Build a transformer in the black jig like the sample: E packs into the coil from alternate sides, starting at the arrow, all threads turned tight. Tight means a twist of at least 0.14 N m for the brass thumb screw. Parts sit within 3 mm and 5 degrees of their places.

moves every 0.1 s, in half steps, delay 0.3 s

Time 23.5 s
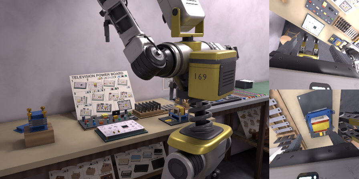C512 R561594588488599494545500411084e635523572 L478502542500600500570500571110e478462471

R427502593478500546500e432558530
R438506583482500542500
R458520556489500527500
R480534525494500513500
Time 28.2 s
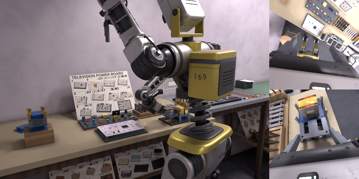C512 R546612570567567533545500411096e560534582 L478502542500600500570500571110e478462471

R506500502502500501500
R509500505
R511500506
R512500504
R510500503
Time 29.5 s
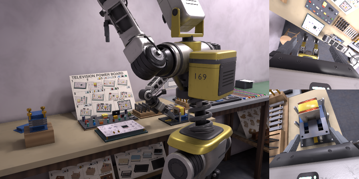C512 R550612572566567534545501411096e565533584 L478502542500600500570500571110e478462471

R511498506
R511500506
R510500503
R510498503
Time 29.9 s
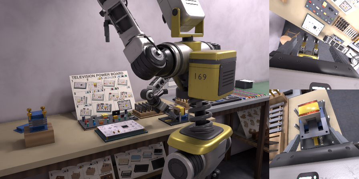C512 R553612573565568534545501411096e567533584 L478502542500600500570500571110e478462471

R509498505
R509498505
hold
R502500501
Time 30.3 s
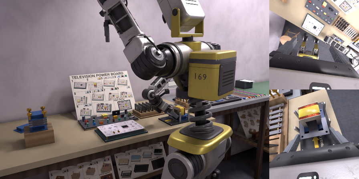C512 R555612574565568534546501411096e570532585 L478502542500600500570500571110e478462471

R500500500
hold
R500500500500500500514
hold
hold
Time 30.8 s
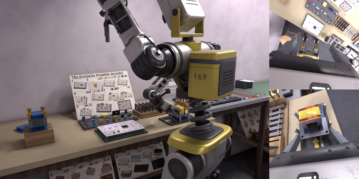C512 R556612575566568534545501411096e570532585 L478502542500600500570500571110e478462471

hold
R498500499498500506500
R494502498489500520500
R491504495480500538500
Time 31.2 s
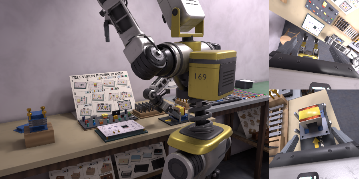C512 R556612575566568534545501411110e570532585 L478502542500600500570500571110e478462471

R486506492474500554500
R482504491471500561500
R479502491470500563500
R481498492472500560500
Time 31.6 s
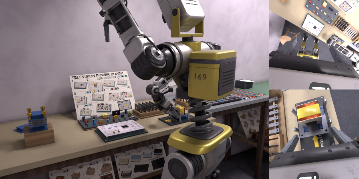C512 R555613574551582526545500411110e578530587 L478502542500600500570500571110e478462471

R483498492477500548500
R489500494482500535500
R494506498492500517500
R500508500498500506460
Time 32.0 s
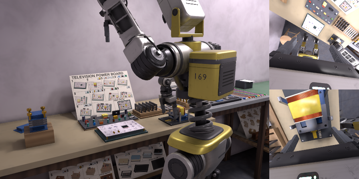C512 R550613572508600504545500411110e608525586 L478502542500600500570500571110e478462471

hold
hold
hold
R503500503
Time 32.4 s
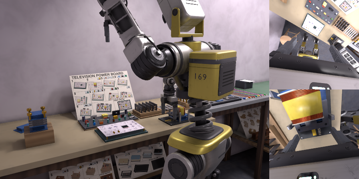C512 R550614572500600500545500411089e613525584 L478502542500600500570500571110e478462471

R513500506
R522500510
R524500512
R521500509
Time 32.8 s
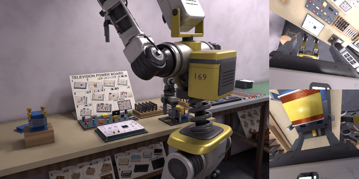C512 R550614572500600500545500411070e613525584 L478502542500600500570500571110e478462471

R515500507
R511500506
hold
hold
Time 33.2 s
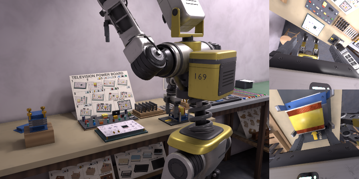C512 R555614574500600500545500411070e618525582 L478502542500600500570500571110e478462471

R496476499
R492448501e503478500
R486422512e508474496
R487414528
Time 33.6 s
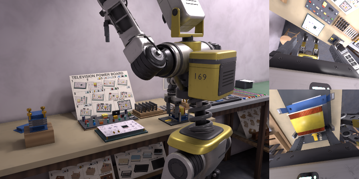C512 R556614575500600500545500411070e619525582 L478502542500600500570500571110e478462471

R500442564
R514480601
R523500618
R527506619500500500540
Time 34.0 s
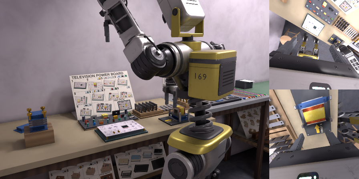C512 R553598579499600500545500411070e622520581 L478502542500600500570500571110e478462471

R535512616
R546518612
R557526605
R562534599e485504509
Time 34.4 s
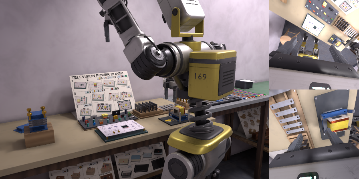C512 R558597603499600499545500411094e623520580 L478502542500600500570500571110e478462471

R566536594e478504511
R565534591
R555528572
R537522550
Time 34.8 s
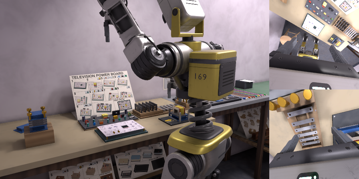C512 R569604626500600499545499411110e620521582 L478502542500600500570500571110e478462471

R518510525
R507504508
R502500501501500498500
hold
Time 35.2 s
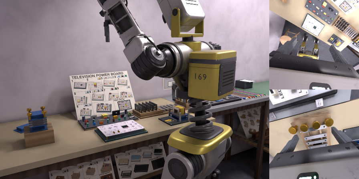C512 R579609640499600500545500411110e614524584 L478502542500600500570500571110e478462471

R498500499
R491508492
R483516489
R485526490
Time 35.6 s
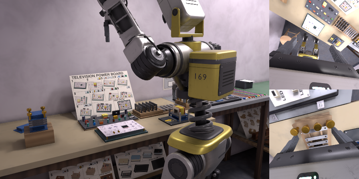C512 R579609640500600500545500411110e614524584 L478502542500600500570500571110e478462471

R489532494
R497532497
R500528500
R500516500
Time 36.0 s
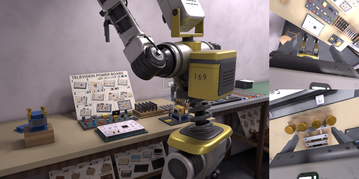C512 R576614638500600500545500411110e612526585 L478502542500600500570500571110e478462471

hold
hold
R500500500500500500476
hold
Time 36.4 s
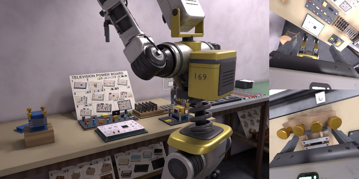C512 R576618638500600500545500411110e610527585 L478502542500600500570500571110e478462471

hold
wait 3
R500472500
R501440498500502500500
R501408493500514500500
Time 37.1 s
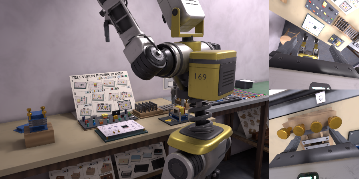C512 R576618638500600500545500411095e610527585 L478502542500600500570500571110e478462471

R500398484500530500500
R499422469500562500500
R501462454500592500500
R501490447500606500500
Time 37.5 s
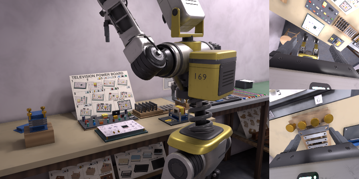C512 R576607637500600500542500409095e615523584 L478502542500600500570500571110e478462471

R500498446499608502500
R500500446499608502500
R500500446499608502500
R501502447500610500500
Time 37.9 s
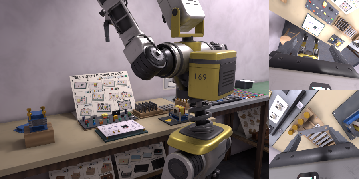C512 R577596627500600501475501403095e627520578 L478502542500600500570500571110e478462471

R501502447498610499500
R501500447498608499500
R501500447500608500500
R500500446500610500500
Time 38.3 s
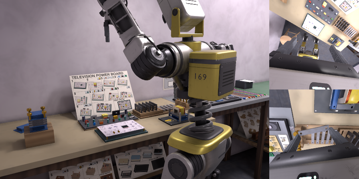C512 R577596617500600501419500441095e632520575 L478502542500600500570500571110e478462471

R500502446499610502500
R500502446499608502500
R500504446500606500500
R500512443500592500500
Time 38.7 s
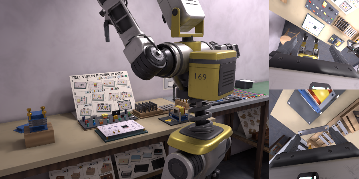C512 R577596606500600501401500516095e637520571 L478502542500600500570500571110e478462471

R501524444500572500500e514508486 Le499500502
R500532449499542502500
R499532460499518502500
R502524476
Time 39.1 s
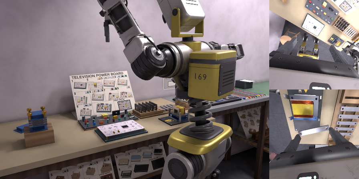C512 R578597594500600501439500579095e641520567 L478502542500600500570500571110e478462471

hold
hold
hold
hold
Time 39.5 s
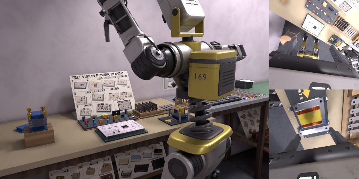C512 R578604586500600500455500589095e642521566 L478502542500600500570500571110e478462471

R497512500
R497524500
R498532499
R498532499
R500530500
